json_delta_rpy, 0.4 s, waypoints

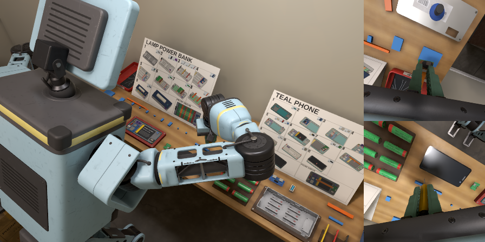R 427 -289 139, 1 0 -100, -65 76 0, 13. L 495 350 76, 0 0 -100, -18 98 0, 11. Base. Camera -218 -632 1075, 54 40 -75, 59 -81 -1

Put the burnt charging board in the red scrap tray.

{"right": {"position": {"x": 0.2, "y": -0.1, "z": -0.2}, "grip": 0.00}, "left": {"position": {"x": 82.6, "y": 33.1, "z": -18.2}, "rotation": {"roll": 0.5, "pitch": -0.4, "yaw": -8.8}, "grip": 0.07}, "base": {"forward": 0.1, "left": 0.1, "turn_left": 0.0}}
